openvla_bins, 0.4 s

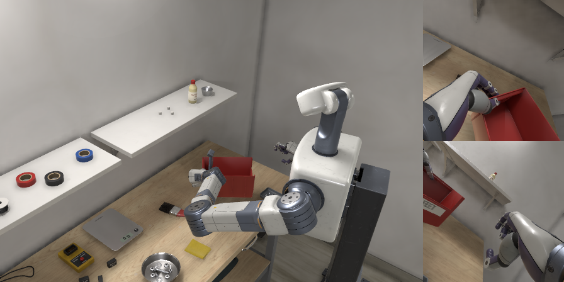R 325 72 2059, -67 31 68, -56 -81 -18, 33, tips 15 13 109, 15 80 110, 6 43 74, -10 40 66, -22 39 59. L -44 146 1905, 22 3 97, 97 -5 -22, 0, tips 15 -38 124, 21 -50 125, 5 -51 125, -13 -51 121, -27 -49 109. Base. Camera 1327, 5 -84 -54

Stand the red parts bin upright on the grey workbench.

128 128 128 128 128 128 89 128 128 128 128 128 128 128 128 128 128 128 128 128 128 128 126 130 133 128 128 128 0 128 128 128 128 128 128 128 128 128 128 128 128 128 128 128 128 128 128
